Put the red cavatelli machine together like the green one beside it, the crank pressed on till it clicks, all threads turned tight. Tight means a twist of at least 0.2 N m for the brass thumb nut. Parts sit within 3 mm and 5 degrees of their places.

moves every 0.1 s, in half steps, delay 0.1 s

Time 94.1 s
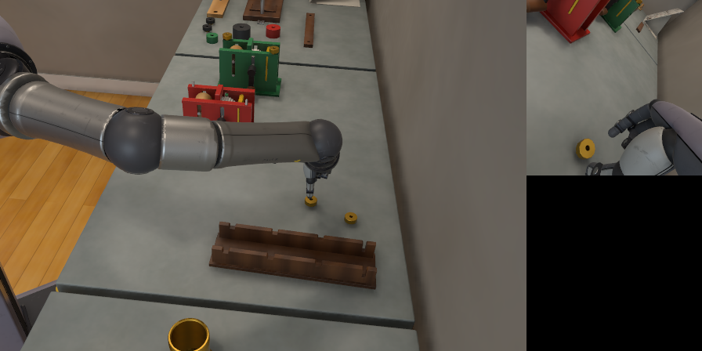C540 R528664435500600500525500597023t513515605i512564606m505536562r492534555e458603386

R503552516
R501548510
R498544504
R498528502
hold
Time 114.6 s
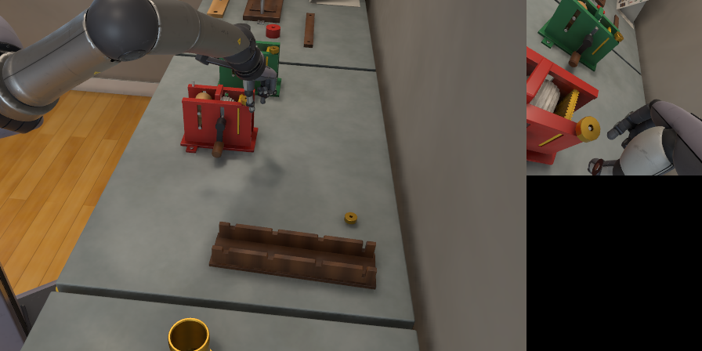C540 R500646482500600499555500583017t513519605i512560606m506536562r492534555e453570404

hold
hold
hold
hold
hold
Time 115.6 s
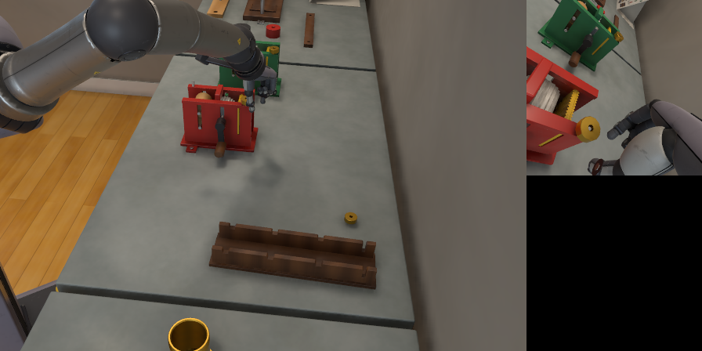C540 R500646482500600499555500583017t513519605i512560606m506536562r492534555e453570404

hold
hold
hold
hold
hold
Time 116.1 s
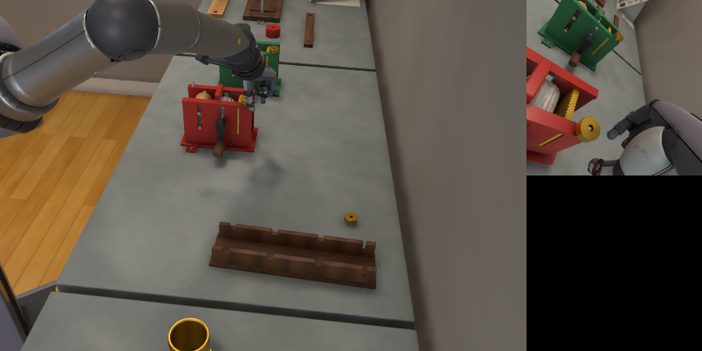C540 R500646482500600499555500583017t513519605i512560606m506536562r492534555e453570404

hold
hold
hold
hold
hold
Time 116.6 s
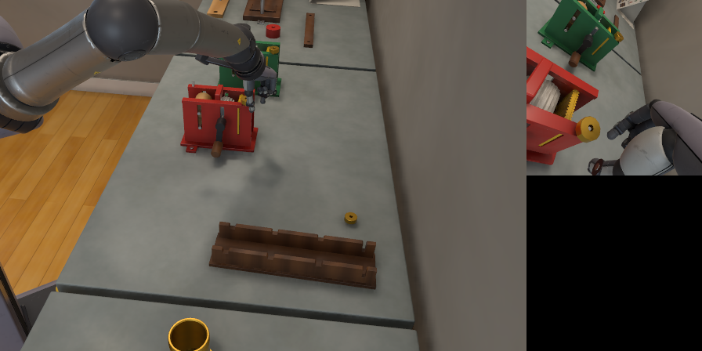C540 R500646482500600499555500583017t513519605i512560606m506536562r492534555e453570404

hold
hold
hold
hold
hold
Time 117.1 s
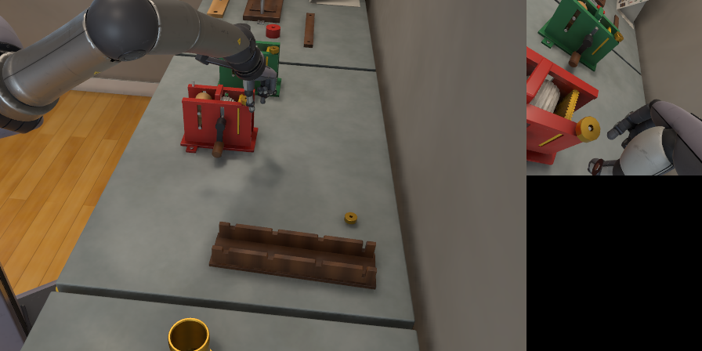C540 R500646482500600499555500583017t513519605i512560606m506536562r492534555e453570404

hold
hold
hold
hold
hold
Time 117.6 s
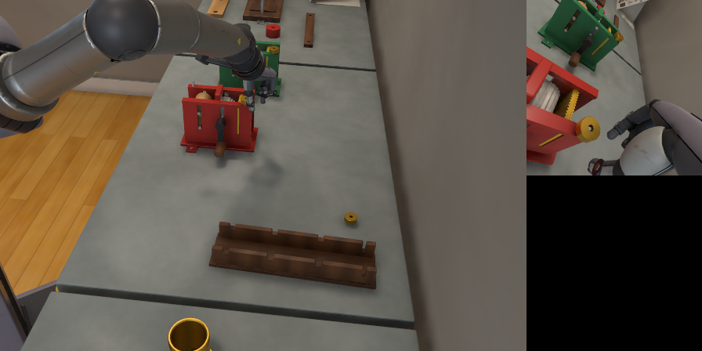C540 R500646482500600499555500583017t513519605i512560606m506536562r492534555e453570404

hold
hold
hold
hold
hold
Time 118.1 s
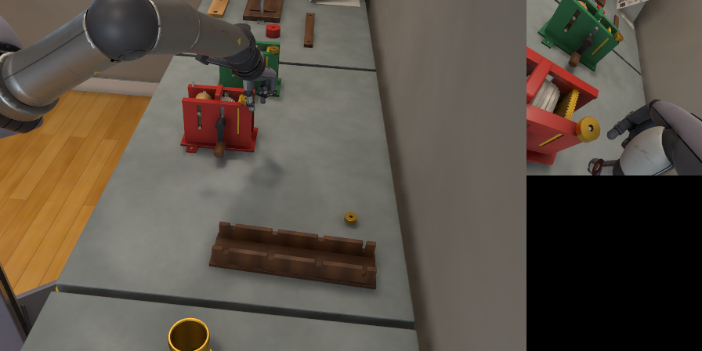C540 R500646482500600499555500583017t513519605i512560606m506536562r492534555e453570404

hold
hold
hold
hold
hold
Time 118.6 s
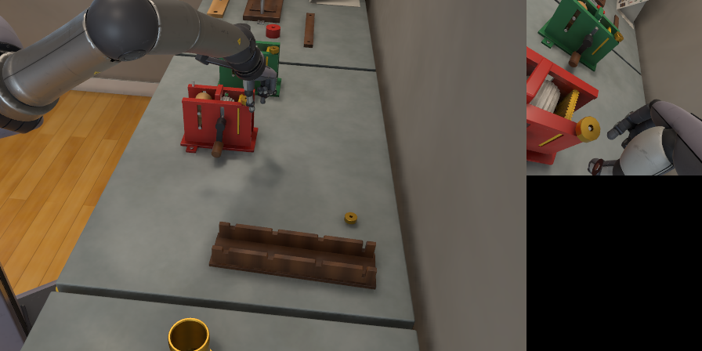C540 R500646482500600499555500583017t513519605i512560606m506536562r492534555e453570404

hold
hold
hold
hold
hold
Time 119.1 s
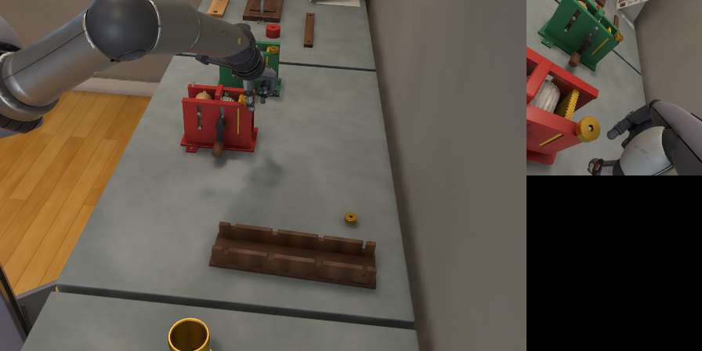C540 R500646482500600499555500583017t513519605i512560606m506536562r492534555e453570404

hold
hold
hold
hold
hold
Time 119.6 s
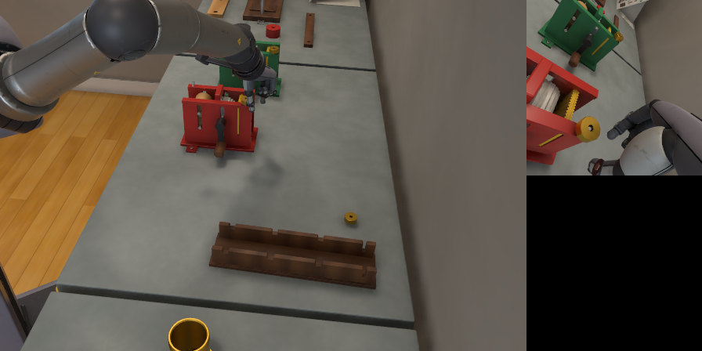C540 R500646482500600499555500583017t513519605i512560606m506536562r492534555e453570404

hold
hold
R513504483500502500500t500496500i501504500
R530510462500504500500
R554520431500508500500i500503500
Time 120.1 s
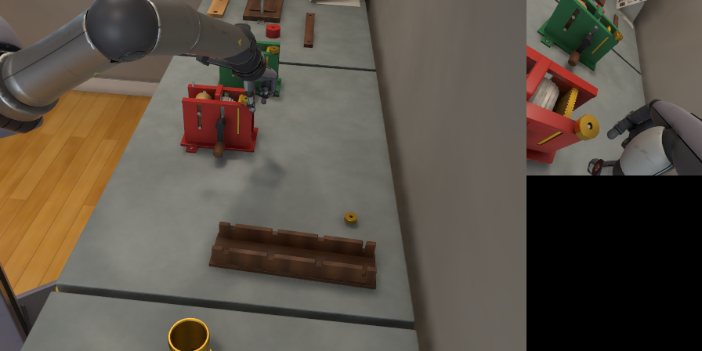C540 R501646481500600499556500583019t513517605i513562606m506536562r492534555e453570404

R573526408500510500500
R586532392500512500500
R592534383500512500500e509574438
R594536379500512500500e507576444
R595536377500512500500e508574456
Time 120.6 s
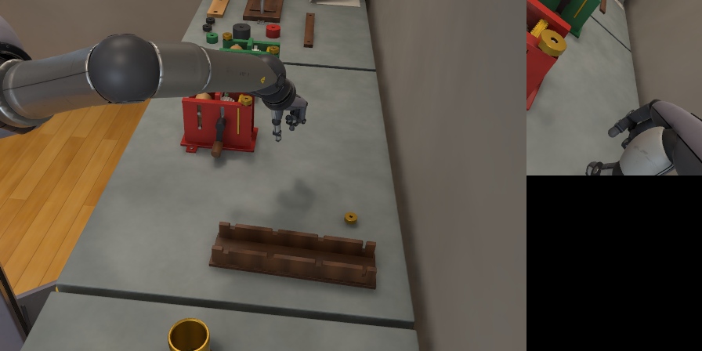C540 R517652461500600500561500579022t513515605i512564606m506536562r492534555e455580393

R595536377500512500500
R595534377500512500500
R592534379500512498500
R588532384500510498500
R575528404500510498500
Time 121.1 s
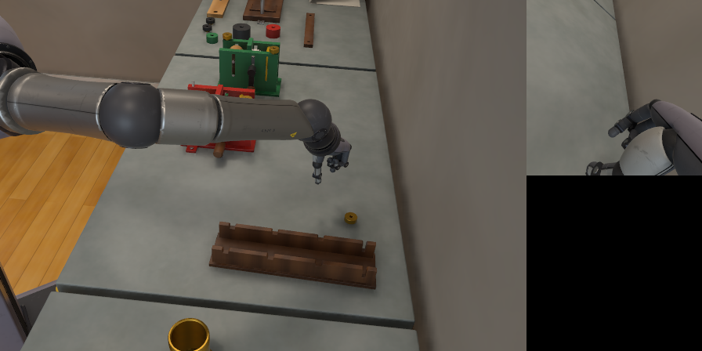C540 R537659436499600500568500574022t513515605i512564606m506536562r492534555e458594388

R558520425
R534510456
R515504477
hold
hold
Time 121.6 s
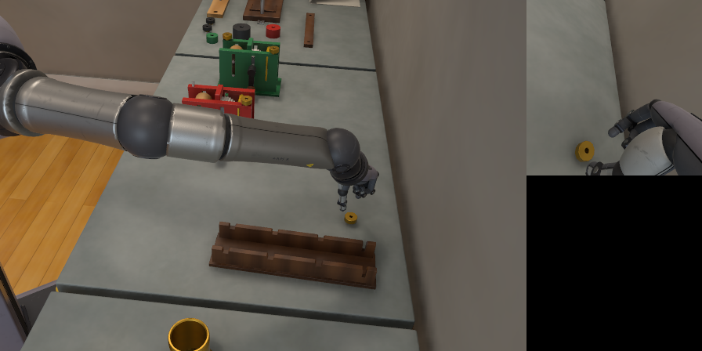C540 R546663424500600501570500571022t513515605i512564606m506536562r492534555e461601391

hold
hold
R498498502
hold
hold
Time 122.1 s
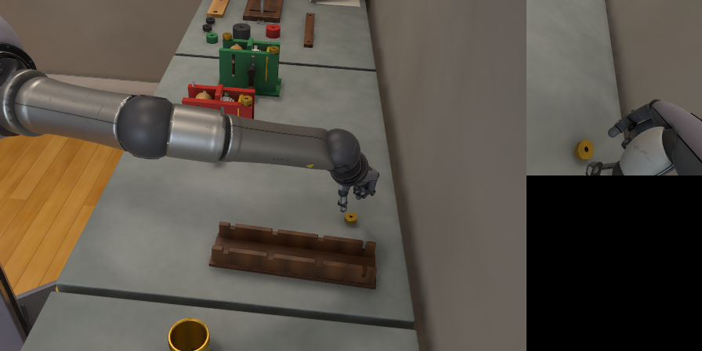C540 R546663424500600500570500571022t513515605i512564606m506536562r492534555e461601391

hold
hold
hold
hold
R504516506498502500500
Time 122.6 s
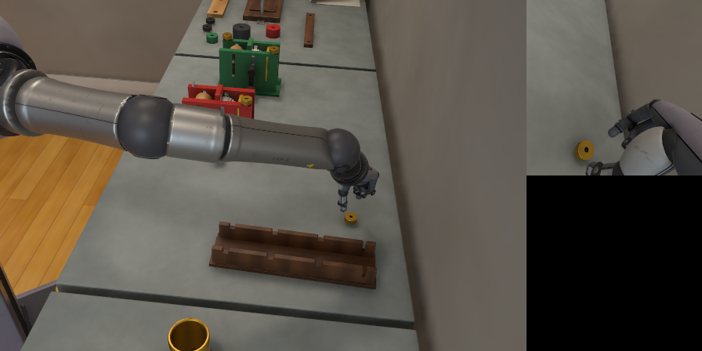C540 R546663424500600500570500571022t513515605i512564606m506536562r492534555e461601392

R509534513
R511548513
R507550510
R504546506
R500540502
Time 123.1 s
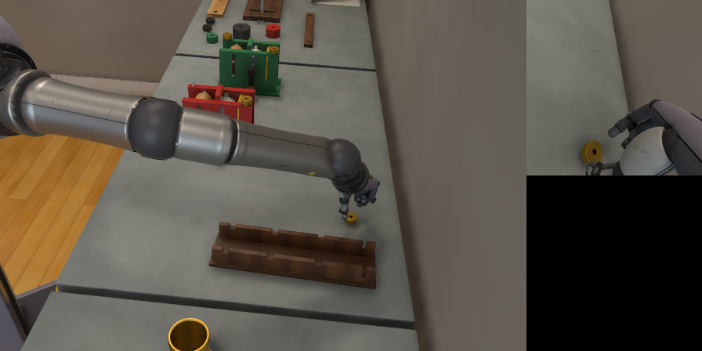C540 R548671426500600500571500571022t513515605i512564606m506536562r492534555e463604395

R498528502
hold
R498504502
hold
hold
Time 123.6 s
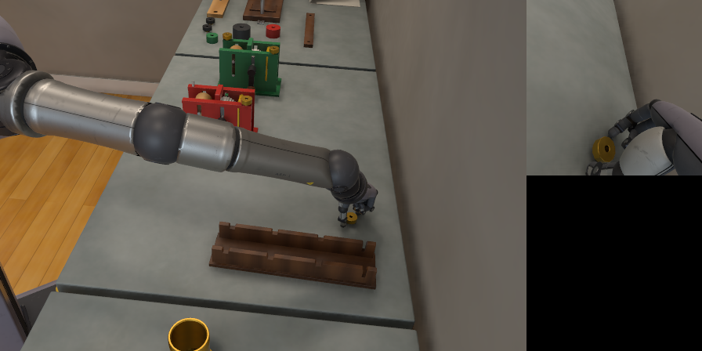C540 R548675426500600500571500571022t513515605i512564606m506536562r492534555e464608397

hold
hold
hold
hold
hold
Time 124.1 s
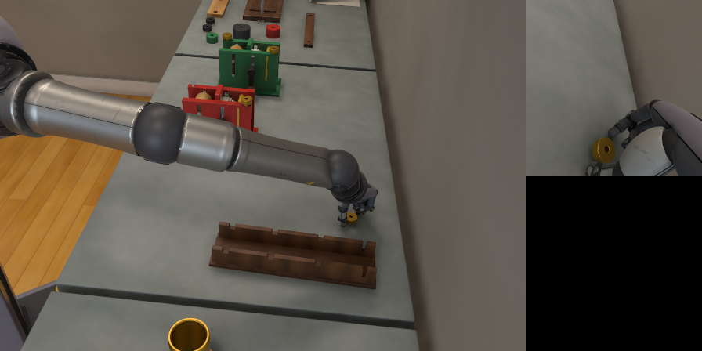C540 R548675426500600500571500571022t513515605i512564606m506536562r492534555e464608397

hold
Rt500506500i500494500
hold
Rt500506500i500494500
Rt500505500i500494500
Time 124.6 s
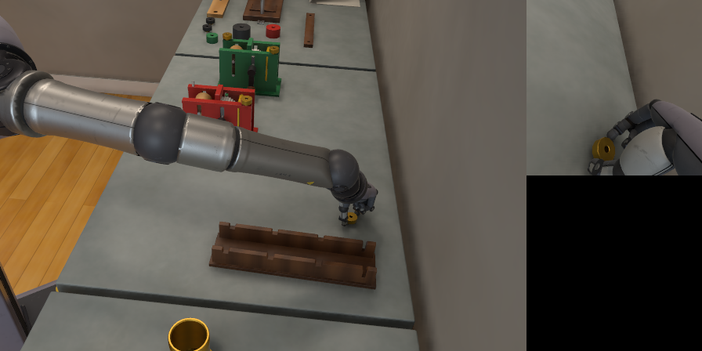C540 R548675426500600500571500571016t513519605i512559606m506536562r492534555e464608397

Rt500505500i501494500
Rt500500499i500497500
Rt500505498i501494498
Rt501511497i502489496m500500498r500500498
Rt501516496i502486495m500500497
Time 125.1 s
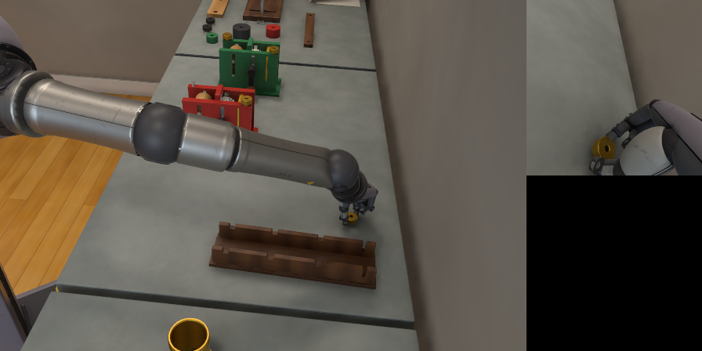C540 R548675426500600500571500571012t513521604i513555606m506536562r492534555e464608397

Rr500500497
R498486502m500500497
R498462502t502514496m500500497r500500498
R492434508500496500500r500500498
R481412521500488500500
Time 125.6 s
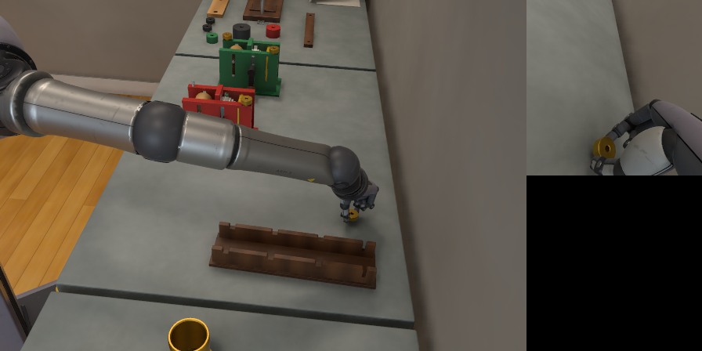C540 R548673426500600500571500571011t512522604i513555605m506537557r492534552e464607397

R466402542500478500500m500500497r500500498
R451404566500468500500
R434416585500456500500r500501498e485462481
R421430600500448500500e487468487
R408442609500440500500m500501499r500501498e488476491
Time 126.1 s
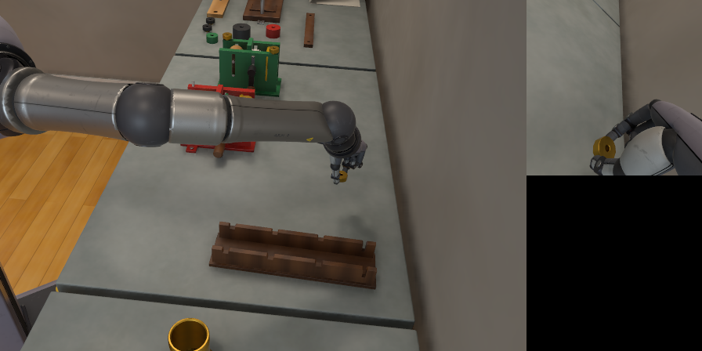C540 R540655437500600500556500583011t513522604i513555605m506537554r492534549e461597393

R398450615500434500500e496480502
R392456617500430500500
R386460614500428500500
R382460610500426500500r500501499
R380460608500424502500
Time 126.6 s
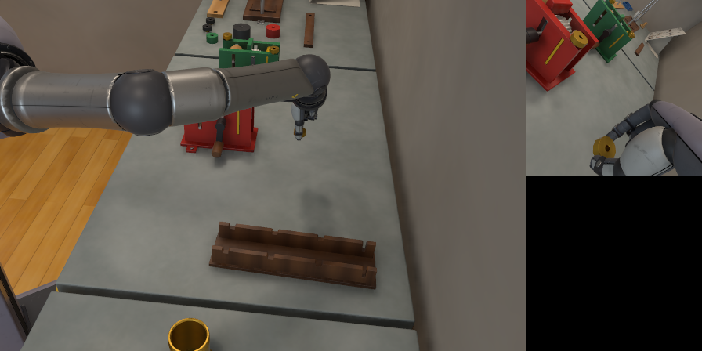C540 R520646460501600500512500599011t513522604i513555605m506538553r492535548e460592393

R376460604500420502500
R375458600500416502500
R373458598500414502500
R373456594500410500500
R373454588500408500500e514484579
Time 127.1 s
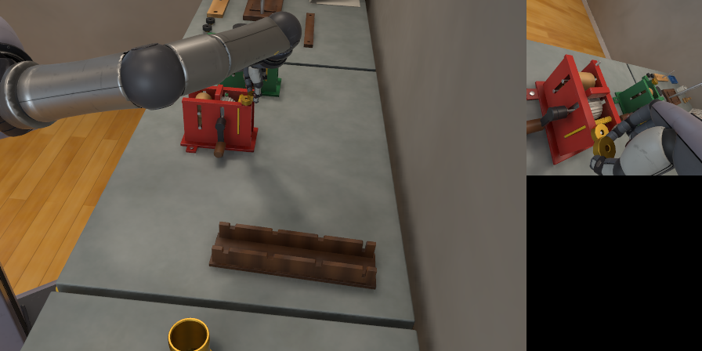C540 R495638481500600499456501590011t513522604i513555605m506538553r492536547e462587402

R378452582502406502500
R386454576502406502500
R394460573500404502500
R406480567500408502500
R421518560500414500500
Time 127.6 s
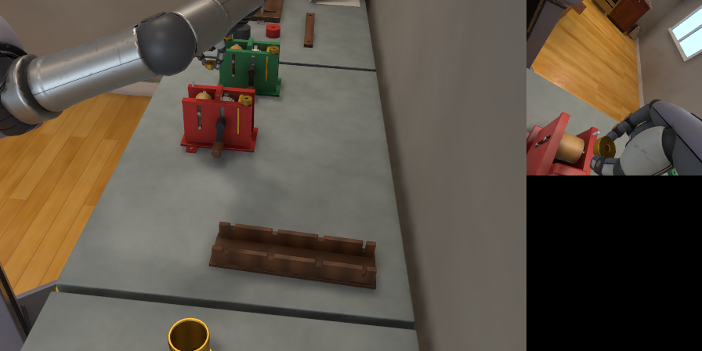C540 R472629497500600500410500543011t513522604i513555605m506538553r492536547e464584420

R439550547500432500500
R462568528500456500500
R479562515
R492540506500490500500
hold
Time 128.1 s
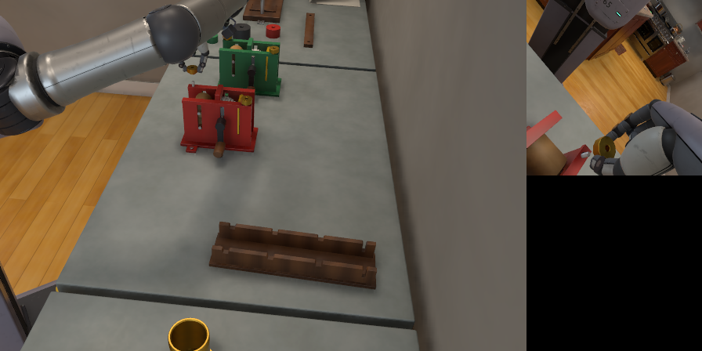C540 R462638504500600500400500508011t513522604i513555605m506538553r492536547e463587436

hold
hold
hold
hold
hold
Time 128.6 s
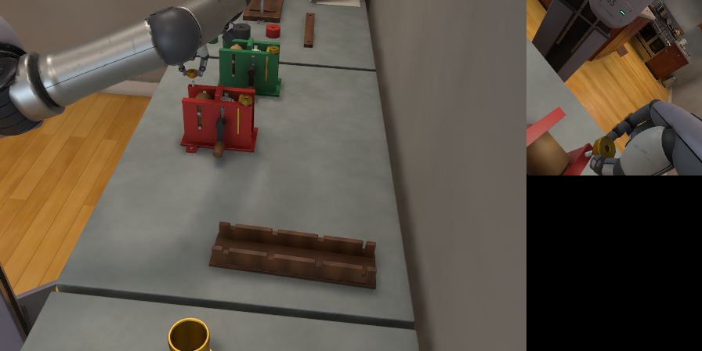C540 R462640504500600500400500506011t513522604i513555605m506538553r492536547e464588437

hold
hold
hold
R498502500
R498508500
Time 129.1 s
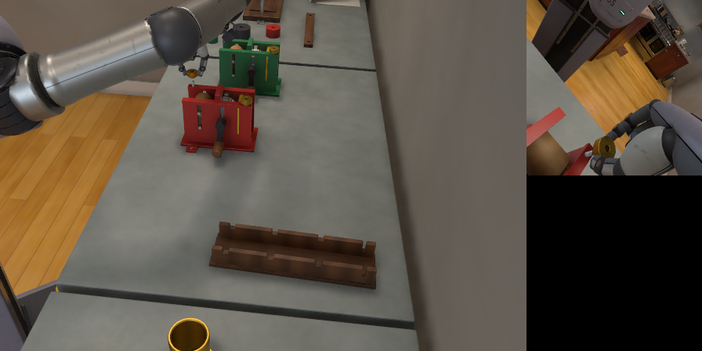C540 R462640504500600500400500506011t513522604i513555605m506538553r492536547e464588437

R498512500
R498512500
R498512500
R498512500
R498512500
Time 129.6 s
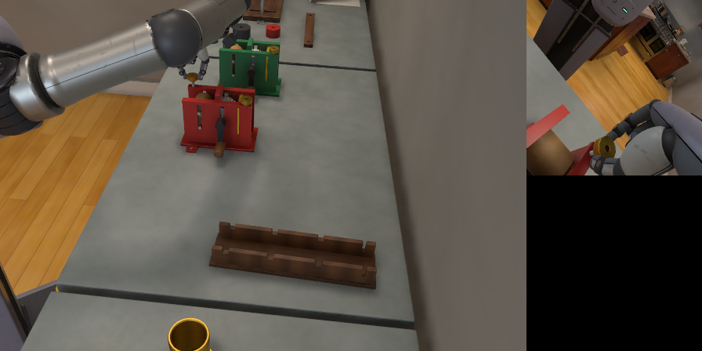C540 R462643504500600500400500506011t513522604i513555605m506538553r492536547e464589437

R498512502
hold
hold
hold
hold
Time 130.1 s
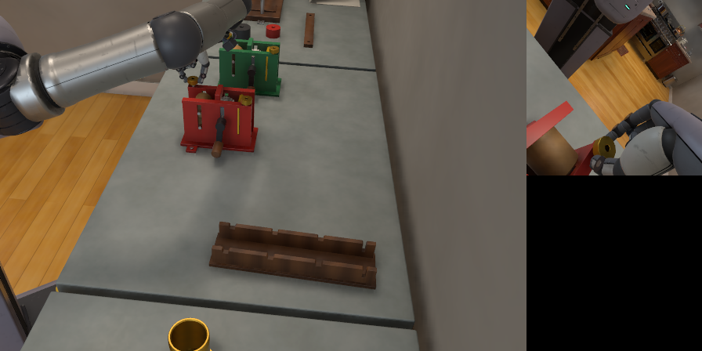C540 R462645504500600500400500506011t513522604i513555605m506538553r492536547e464590437

hold
hold
hold
hold
hold
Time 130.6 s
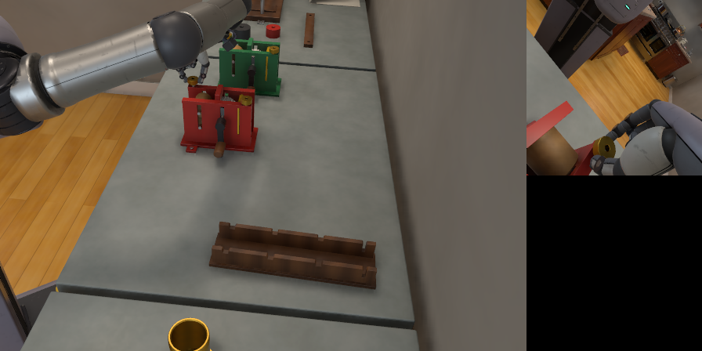C540 R462645504500600500400500506011t513522604i513555605m506538553r492536547e464590437

hold
Ri502488497
Rt501507499i501494499
Rt500499500i500501500
Rt500498500i500501500
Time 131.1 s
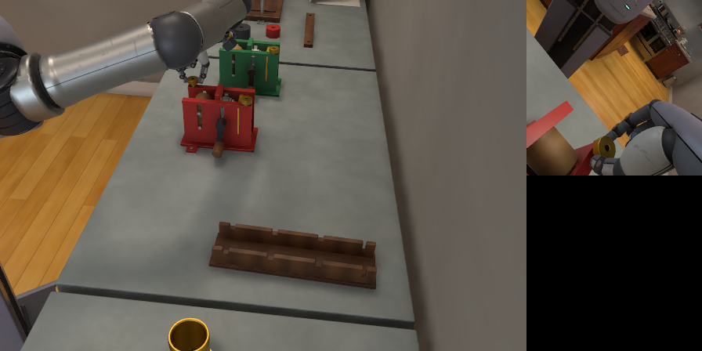C540 R463645504500600500400500506012t513522604i513555605m506538553r492536547e464590437

R496500500t500497500i500503500
hold
hold
hold
Ri500501500m500499503r500499503
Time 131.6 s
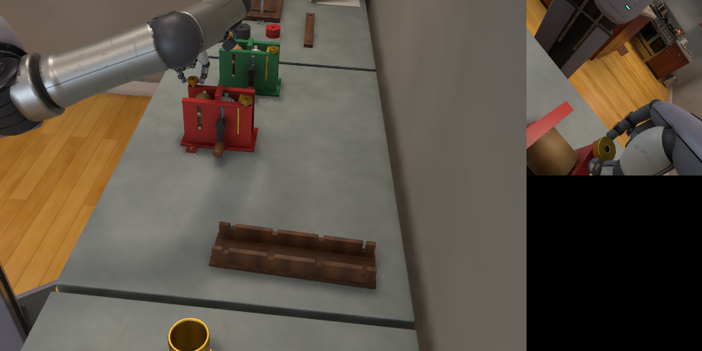C540 R462645504500600500400500506017t513519604i513558605m506538553r492536547e464590437

R499498512m500500505r500499504
R500498532i500501500r500500505
R490498540m499500505r500499505
R474500533m499500504r500499504
R468498492m500500502r500499503e505500482
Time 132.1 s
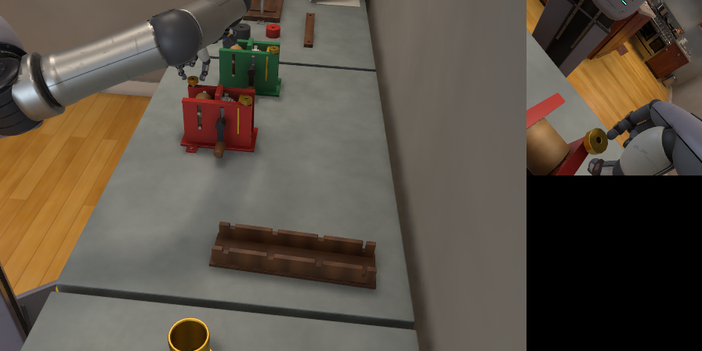C540 R462645508500600500400500506017t513519604i513560605m505537559r492535553e463591440

R473498439m500500502r500499502
R502498420
R537498434
R549498487t510508500m500500501
R541498554t504504500
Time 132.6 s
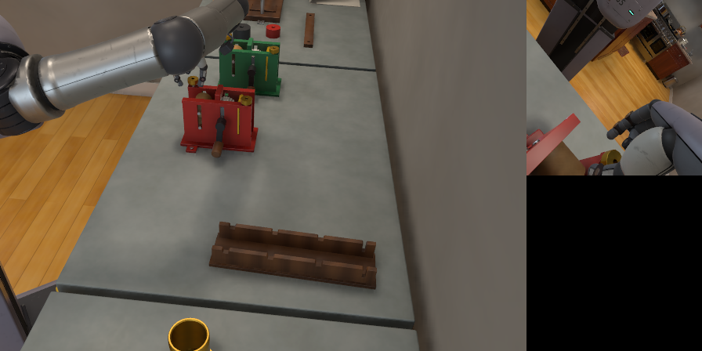C540 R462645499500600500400500506019t512516605i513560605m505537562r492533555e465590432

R502502586t501501500
R454500578t499500500
R439502515i499494499
R449500431
R493498400
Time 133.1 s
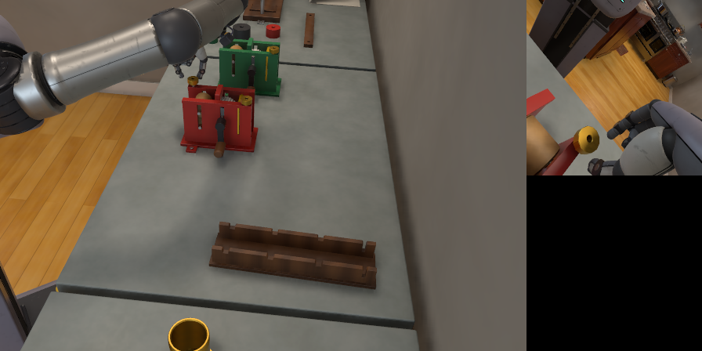C540 R459645509500600499400500506017t513518604i513560605m505537562r492533555e463591442

R544498416
R561498485t513510501
R552498571t505505500
R505500604t501502500e481522603
R450500586t499500500e485508559
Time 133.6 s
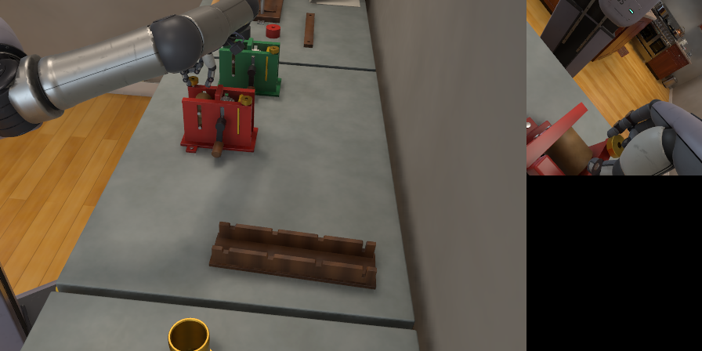C540 R466645503499600499400499505021t514519605i514567606m505537562r492533555e465591435

R433502515i499491499
R444500427i500498500
R489496395502502500500
R542496416
R559498485t512510500
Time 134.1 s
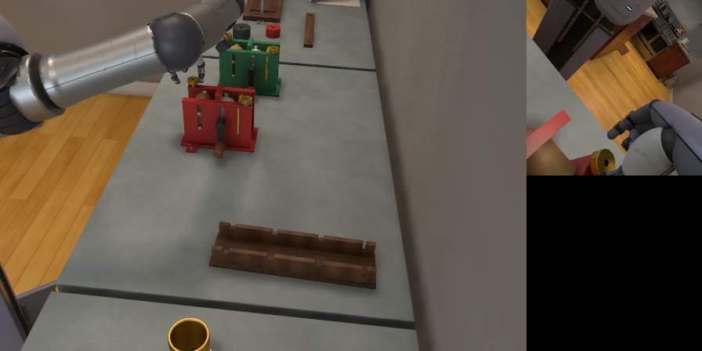C540 R460645501500600500400500506024t506512605i512560605m505537562r492533555e465589434

R552498571t504505500
R505502604t501501500
R450500586
R433500515i499491499
R444498427e515480409
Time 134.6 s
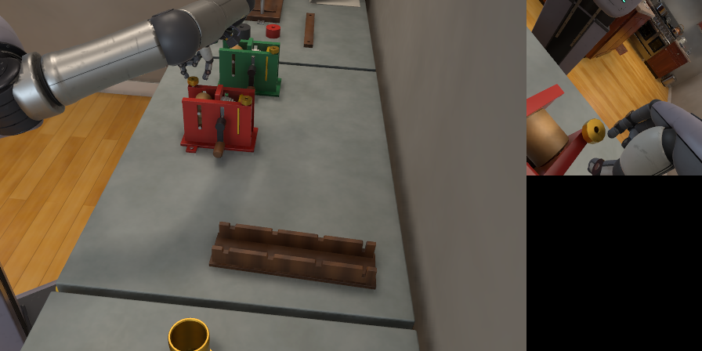C540 R462645511500600500400500506018t513519605i512561605m505537562r492533555e463592443

R489496395i500499500e518486393
R542498416e514504431
R561498485t512510500e504516508
R552498571t504505500
R505500604t501501500
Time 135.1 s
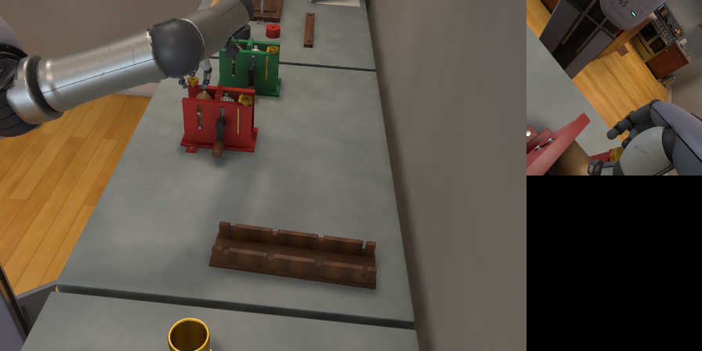C540 R465645499500600501400500507018t513518604i513560605m505537562r492533555e465590431

R450500586
R433502515i499490499
R444500427t499500500i500498500
R489498395
R542498416
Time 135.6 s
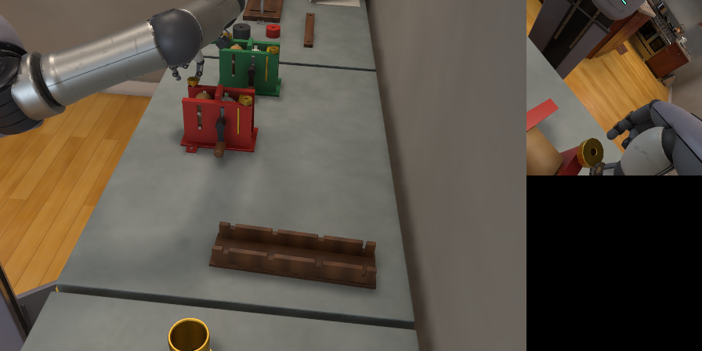C540 R459645505500600501400500506022t503513604i513560605m505537562r492533555e464590438

R559498485t512510500
R552498571t505505500
R505500604t501501500
R450500586e485506565
R433500515i499490499e501492486
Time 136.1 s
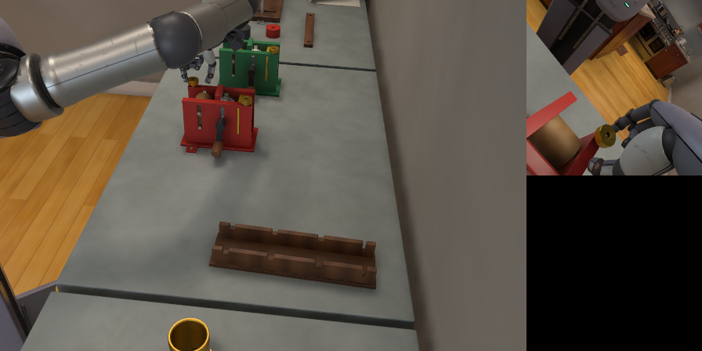C540 R465645508500600500400500506019t513519605i513564606m505537562r492533555e464591440

R444500427i500497499
R489496395i500499500
R544498416
R559498485t513510500i500501500
R552498571t505505500
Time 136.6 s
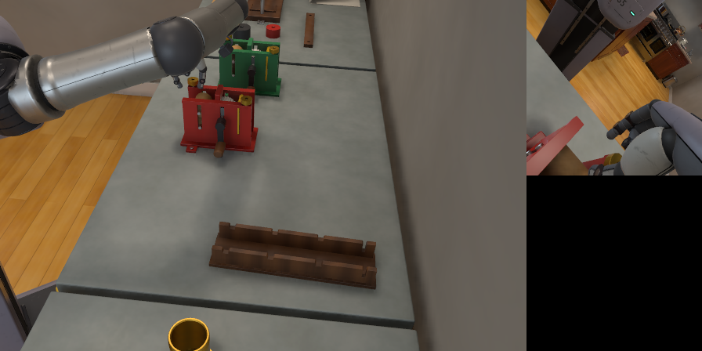C540 R462645498500600501400500506020t511516605i513560606m505537562r492533555e465590431

R505500604t501501500
R450500586t499500500
R433502515i499490499
R444500427i499497500e515478407
R489496395e520488393
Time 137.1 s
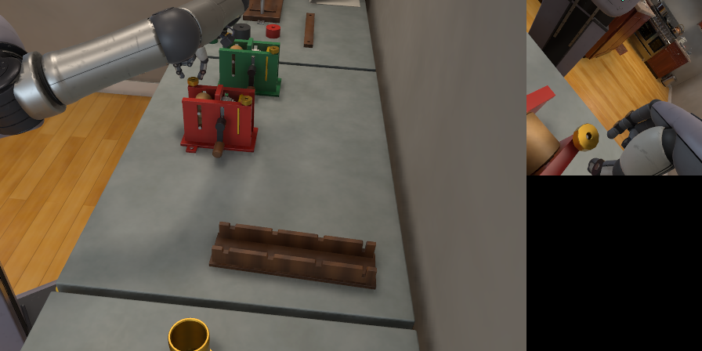C540 R460646509500600499400500506017t513519604i513560605m505537562r492533555e463591443

R542496416
R547498484t512509501
R522498571
R493502604t501501500
R484500581
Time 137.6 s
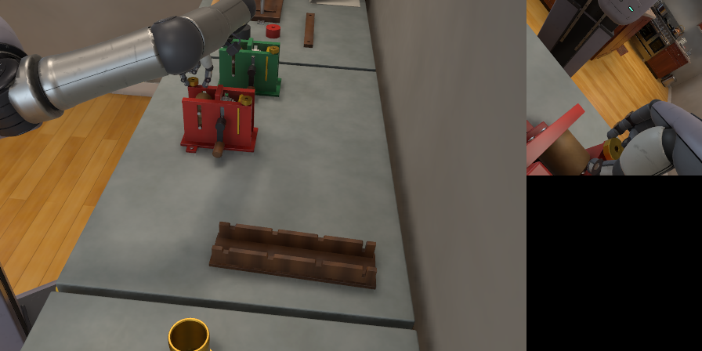C540 R464645504499600500400499506018t514519605i513562606m505537562r492533555e465591435

Ri500499500
Rt499500500
R496498502
hold
R492498502
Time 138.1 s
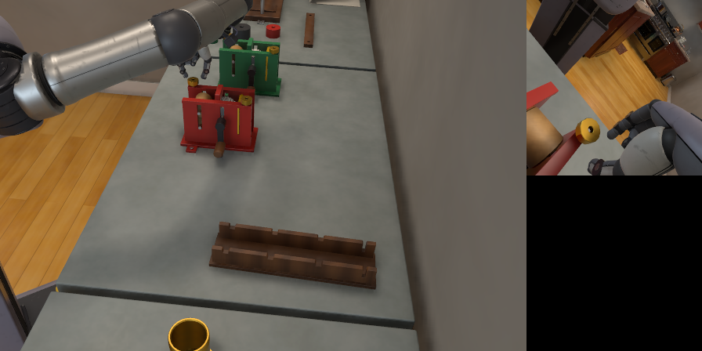C540 R463645511500600500400500506018t513518605i512560606m505537562r492533555e463592444

R478498503
R462498490
R463498440
R481498397
R527498403
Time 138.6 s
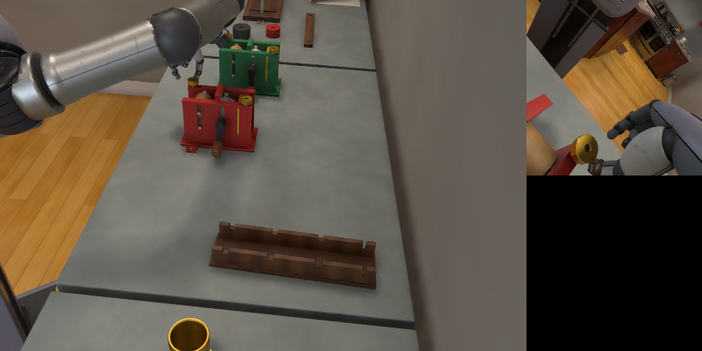C540 R458645507500600500400500506018t508518604i512561606m505537562r492533555e463590441

R561500443t512503501
R559498525t514509500
R533500592t504503500
R475500599t500501500e483518589
R437500559i499493499
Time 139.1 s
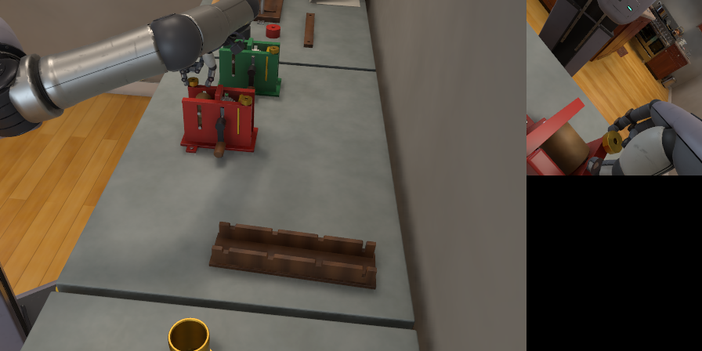C540 R466645505499600500400499506021t514519604i514568606m505537562r492533555e464591438

R435502471i500494499
R463496404i500498500
R519496403
R557498443
R559498529t508508500
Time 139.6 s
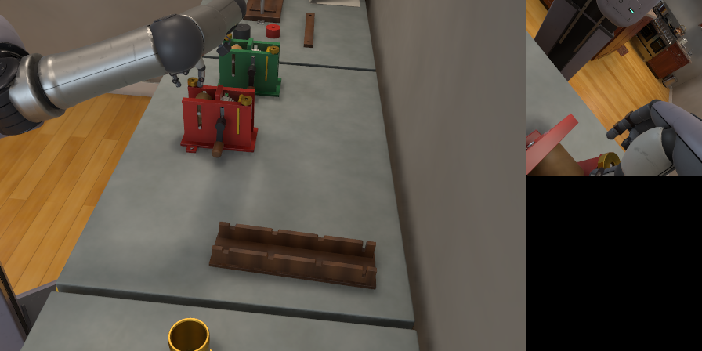C540 R461646499500600500400500506021t510515605i513560606m505537562r492533555e465589432

R533500594t502502500
R475502599
R437500559t499500500i498493499
R435502471i499494499e509484444
R463496404i499499500
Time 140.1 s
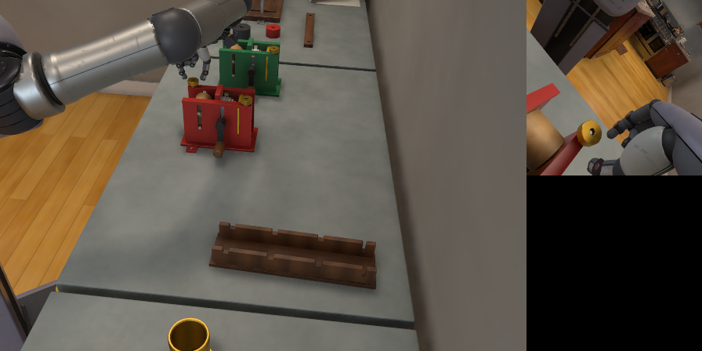C540 R461646510500600499400500506017t513519605i513561606m505537562r492533555e463591443

R519496403
R557498445t510505500
R559496529t508508500
R531500594t502502500
R475502597i501500500
